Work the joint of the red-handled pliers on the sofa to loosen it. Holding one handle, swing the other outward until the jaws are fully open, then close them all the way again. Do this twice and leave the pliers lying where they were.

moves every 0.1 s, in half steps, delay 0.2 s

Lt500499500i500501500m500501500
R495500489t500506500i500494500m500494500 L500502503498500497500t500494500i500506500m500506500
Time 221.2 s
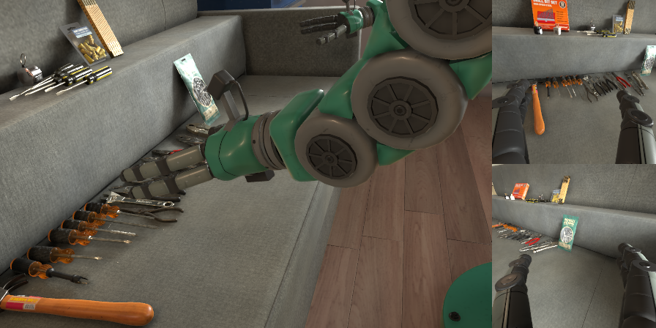C527 R540559559403519484481490598126t500425646i512574647m488574647e622484563 L471556364424533556558497581126t500575645i512426647m488426647e523471313

R487504472500502497500t500512500i500489500m500489500 L503502508494498492500t500488500i500512500m500512500
R476506450502502493500t500511500i500489500m500489500 L507504512488496484500t500489500i500512500m500512500
R467510435506502491500t500509499i500490499m500490499 L510506517484496477500t500491500i500511500m500511500
R460512421506504488500t500507500i500489500m500489500 L510506525481496474500t500493500i500511500m500511500
R455514411505504489500t500506500i500489500m500489500 L513508528479494471500t500494500i500511500m500511500
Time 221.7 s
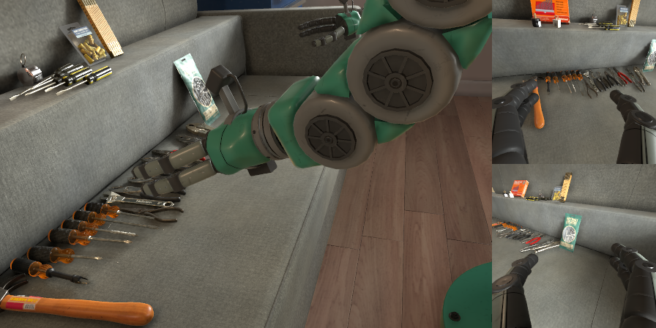C527 R536559552404522485482489598108t500437646i512562647m488562647e619483561 L472557365426542552556497583107t500563646i512439647m488439647e522467316

R450512408506504488500t500506500i500488500m500488500 L511508529478494469500t500494500i500511500m500511500
R449516406507504485500t500506500i500489500m500489500 L512508531479494468500t500494500i500511500m500511500
R446514406507504485500t500507500i500489500m500489500 L514512532478494466500t500493500i500511500m500511500
R446516408507504485500t500508500i500488500m500488500e428486429 L515512534478496466500t500492500i500512500m500512500
R446518408505506484500t500509500i500488500m500488500 L514512537478496466500t500491500i500512500m500512500
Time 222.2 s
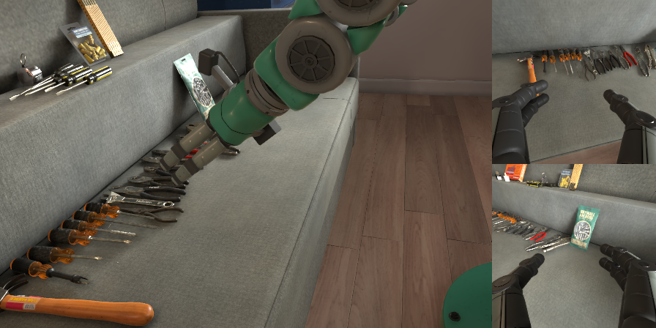C527 R524563529406533490485486598082t500446646i512545647m488545647e606480546 L476560372438568539551498586081t500553646i512455647m488455647e520452333

R443518408505506484500t500509500i500488500m500488500 L515514538478494466500t500491500i500512500m500512500
R439516413508506484500t500509500i500488500m500488500 L519516540480494465500t500491500i500512500m500512500
R440518415508506484500t500509500i500495500m500495500 L522518544482496466500t500491500i500506500m500506500
R438520414507506482500t500512500i500494500m500494500 L524520550482496466500t500489500i500506500m500506500
R434520417509508481500t500512500i500496500m500496500 L525524558484496465500t500488500
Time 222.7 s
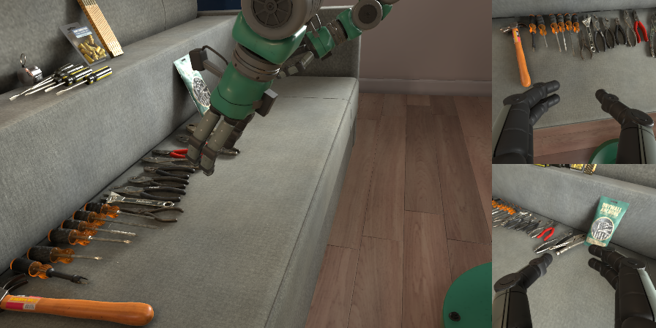C527 R510568506411546497487482597051t500460646i512528647m488528647e587476524 L481564381459588523547499588051t500540646i512472647m488472647e518441356

R431522422510508480500i500499500m500499500 L531530566489496464500t500494500i500502500m500502500
R430526425512508479500t500507498i500492498m500492498e407482355 L537536575494498465500t500492498i500507498m500507498
R428526429512508479500t500503500i500499500m500499500 L543538580504500472500t500496500i500501500m500501500e503540555
R428526436511510477500t500505499i500496499m500496499 L543538580513500481500t500494499i500503499m500503499e508542539
R432524448509510481500t500512497i500493498m500493498 L536534570520500490500t500489497i500507498m500507498e515544514
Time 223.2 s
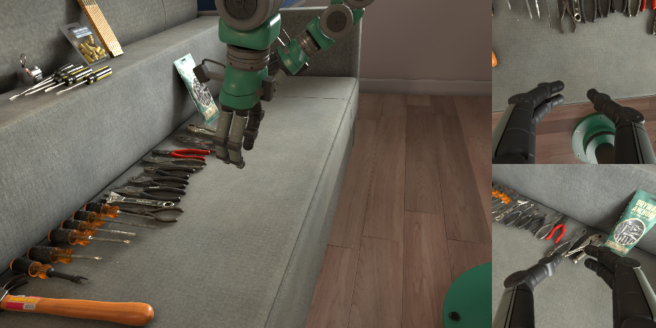C527 R493575486420560506489476596031t500474645i512522646m488522646e565472492 L490572398488598514544492589031t500527645i512479646m488479646e516443374

R438520459508508484500t500501500i500502500m500502500e459510376 L531530556523500498500t500499500i500498500m500498500e529544492
R450516469508506484500e477518393 L527522540521500502500e533538481
R459512481508506487500e487520411 L520514527517500503500
R474508492504506492500i500502501m500502501e492518441 L510508517511502505500
R489504498
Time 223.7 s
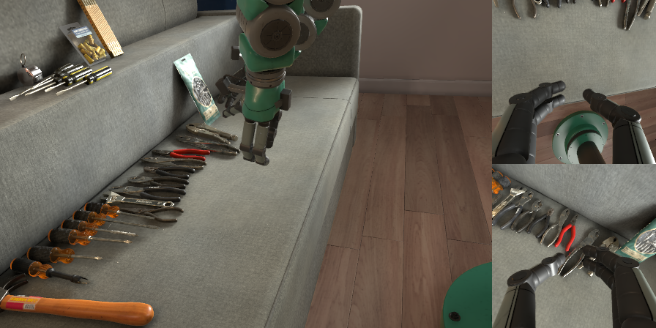C527 R477580474431571515490471595027t500477645i512522646m488522646e551473460 L498580413493595531543475587027t500523645i512479646m488479646e520454378

L500500500501500502500
hold
L500500500
hold
Ri500499500m500499500
R496506498t500504500i500495500m500495500
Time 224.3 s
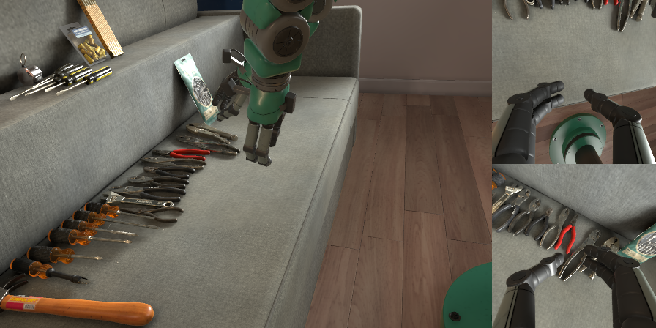C527 R475581474433572517492470595029t500476645i512523647m488523647e550475452 L499580415492594534544473586030t500524645i512477646m488477646e524456376

R494516495i500495500m500495500
R490530490501500502500t500504500i500495500m500495500
R486540488t500504500i500495500m500495500
R481544484501500502500t500504500
R481546487502502503500t500504499i500497499m500497499
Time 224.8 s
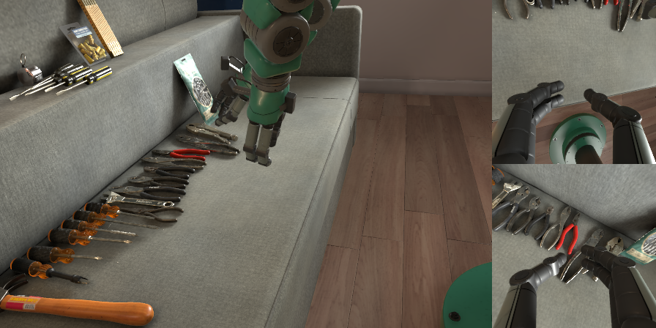C527 R474586472432572517492470595020t500480645i512518647m488518647e549478450 L499580415492594534544473586030t500524645i512477646m488477646e524456376

R486546488t500510496i500491497m500491497
R487540489500500503500t500501499i500498499m500498499
R489532495500500503500t500505499i500495499m500495499
R495524496t500496503i500504502m500504502
R498514497501500502500t500497502
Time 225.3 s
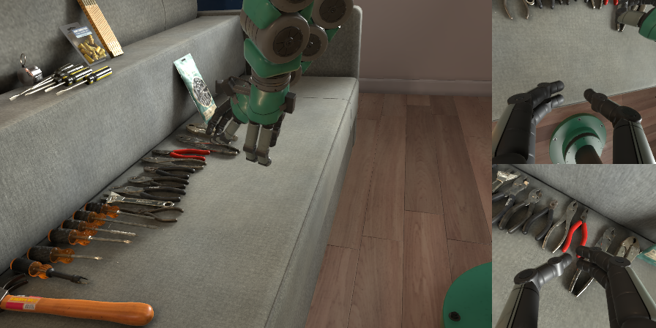C527 R469597469431570518493469595006t500488643i512511645m488511645e548493442 L499580415492594534544473586030t500524645i512477646m488477646e524456376

Ri500504501m500504501
hold
hold
R500500500
hold
hold
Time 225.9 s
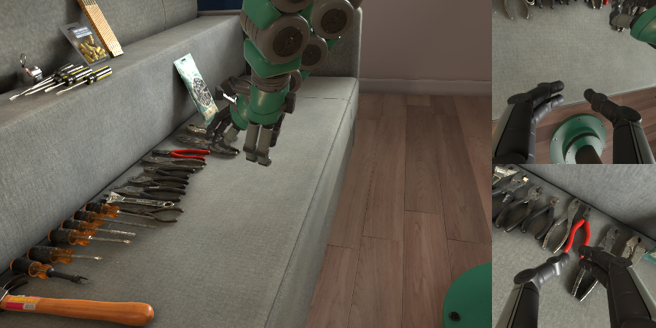C527 R469599469431570518493468595013t500485645i512515646m488515646e548498441 L499580415492594534544473586030t500524645i512477646m488477646e524456376

R496510501
R490526503e503536498
R489532505e504544499
R494526502
R502518506
R505508514
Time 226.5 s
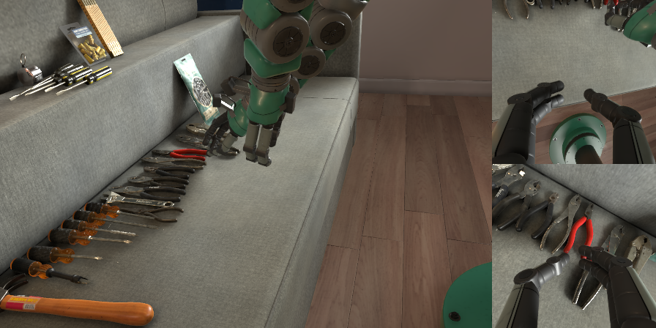C527 R467604469431570518493468595013t500485645i512515646m488515646e549503440 L499580415492594534544473586030t500524645i512477646m488477646e524456376

R506502522
R505500524
R500500520500498500500
R492498513
R486496505
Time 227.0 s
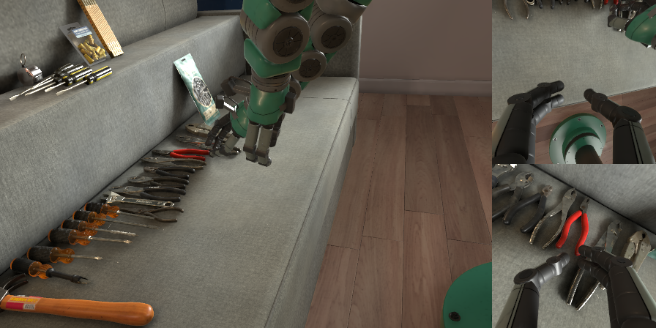C527 R468605474431570518493468595012t500485645i512515646m488514646e549505443 L499580415492594534544473586030t500524645i512477646m488477646e524456376

R480494500
R477496502
R475500503
R481508501
R491512501e493510510
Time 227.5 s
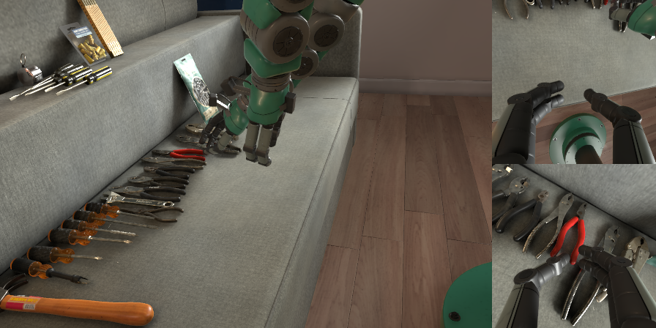C527 R463605475431570518493468595012t500485645i512515646m488514646e547505446 L499580415492594534544473586030t500524645i512477646m488477646e524456376

R498510501
hold
hold
hold
hold
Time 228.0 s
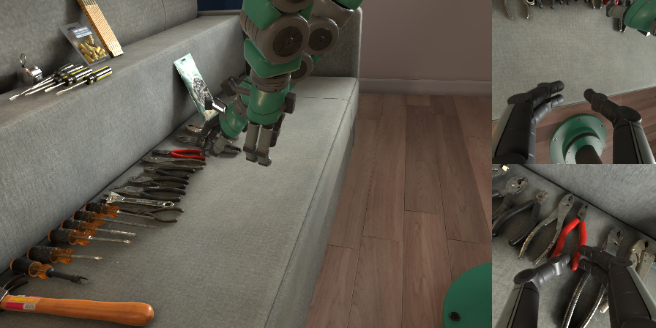C527 R462606475430570518493468595012t500485645i512515646m488514646e545507447 L499580415492594534544473586030t500524645i512477646m488477646e524456376

hold
R501504502t500499501
R501506502t500502500i500498500m500498500
Rt500504500i500495500m500496500
Rt500504500m500495500
Rt500503501i500495500m500501500
Rt500501501i500495500
Rt500498500i500495500
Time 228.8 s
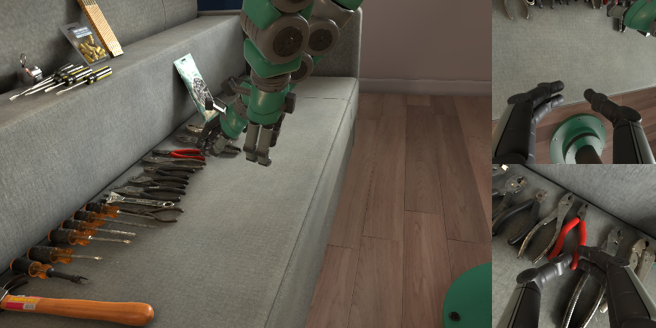C527 R462607475430570518493469595006t500489645i512511647m488512647e545508448 L499580415492594534544473586030t500524645i512477646m488477646e524456376

Rt500501500i500499500m500499500
Rt500506497i500496498m500493498
Rt500513495i500492496m500488496
Rt500515492i500490494m500486494
R502502499i500492496
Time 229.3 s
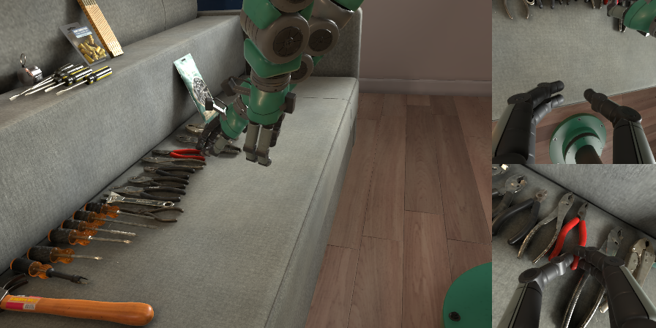C527 R462607475430570518493468595001t500491645i512506646m488513647e545508448 L499580415492594534544473586030t500524645i512477646m488477646e524456376

Rt500512494i500492496m500486494
Rt500511495i500493497
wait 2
R508504494 Lt500497500i500502500m500502500
R519504489 Lt500495500i500504500m500504500
R531504482
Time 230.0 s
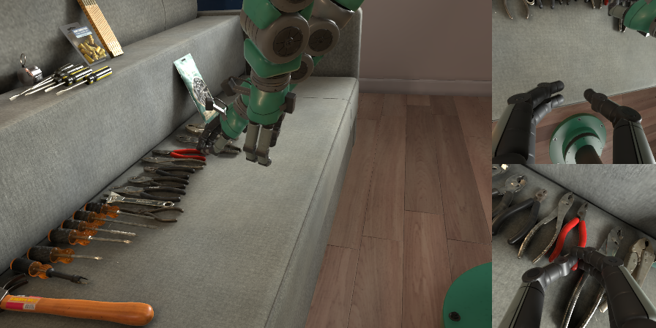C527 R462607475430570518493468595000t500497643i512503644m488512646e546508448 L499580415492594534544473586030t500524645i512477646m488477646e524456376

R541506478 Lt500497500i500504500m500504500
R553506474 Lt500497499i500502500m500502500
R557506473 Lt500491497i500506498m500506498
R544506483 Lt500499500i500501500m500501500e490496500
Lt500495499i500504499m500504499
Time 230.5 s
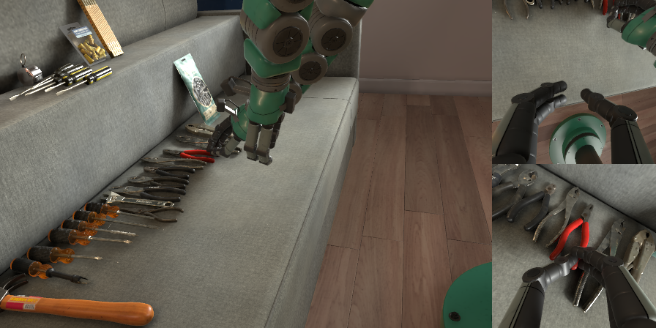C527 R470607471430569518493468595000t500497643i512503644m488512646e549506442 L499580415492594534544473586020t500518645i512482646m488482646e524456376

Lt500504501i500499501m500499501e481494501
Lt500504501
R502506499 Li500498501m500498501e484496502
hold
Le486496505
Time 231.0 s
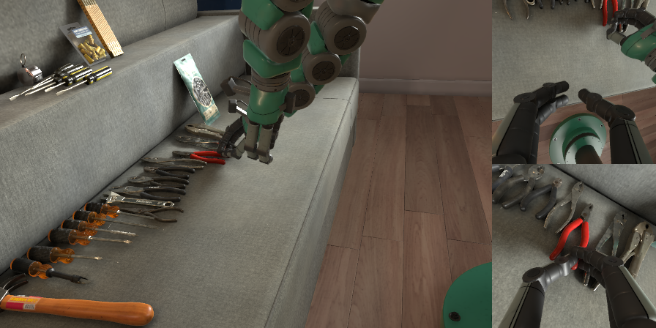C527 R475607469430569518493468595000t500497643i512503644m488512646e552504439 L499580415492594534544473586015t500516645i512484646m488484646e521456376

hold
hold
Le489496505
hold
hold
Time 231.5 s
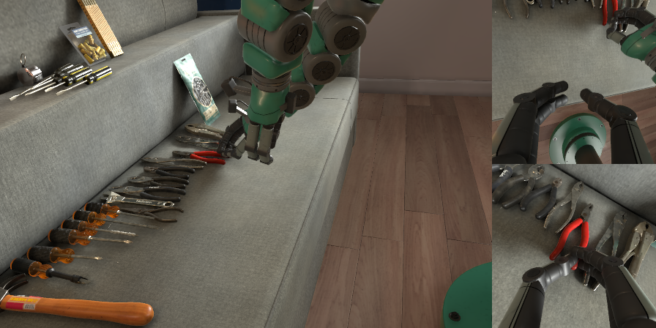C527 R475607469430569518493468595000t500497643i512503644m488512646e552504439 L499580415492594534544473586018t500518645i512483646m488483646e519455377

Le493496508
hold
hold
Le493498510
hold
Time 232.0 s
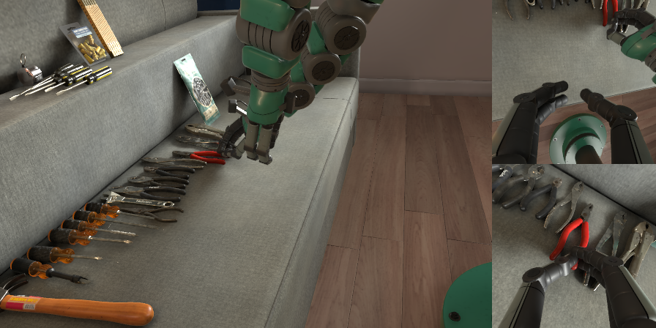C527 R475607469430570518493468595000t500497643i512503644m488512646e552504439 L499580415492594534544473586018t500518645i512483646m488483646e517454379

hold
Le494498512
hold
R509506496
R542506487 L498500504500494500500
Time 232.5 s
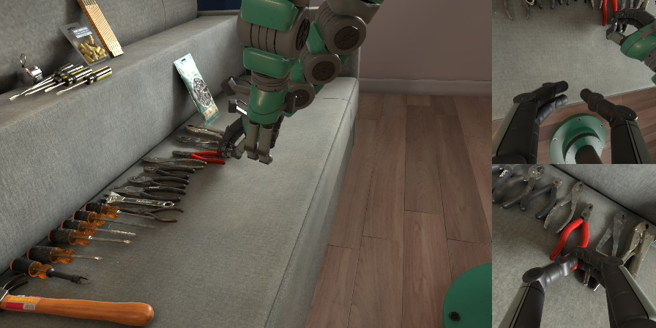C527 R475607469430570518493468595000t500497643i512503644m488512646e552504439 L499580415492594534544473586018t500518645i512483646m488483646e515453381

R574506476 L501504509500490503500
R589508472e551494461 L507510520498486504500
R584506473e551496465 L512516533496484505500
R577506484500496500500e537490490 L516520543496484505500
R570508494499494498500e519484523 L520526547498486504500
